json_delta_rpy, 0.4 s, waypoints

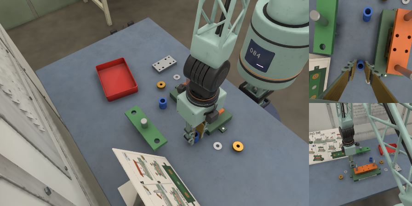R 613 116 35, 0 0 -100, -100 1 0, 31. Base. Camera 929 376 790, -31 -50 -81, -81 59 -6

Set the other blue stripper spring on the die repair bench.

{"arm": {"position": {"x": -0.3, "y": 0.0, "z": 0.1}, "rotation": {"roll": 0.0, "pitch": -0.1, "yaw": 0.0}, "grip": 0.27}, "base": {"forward": 0.0, "left": -0.2, "turn_left": 0.0}}
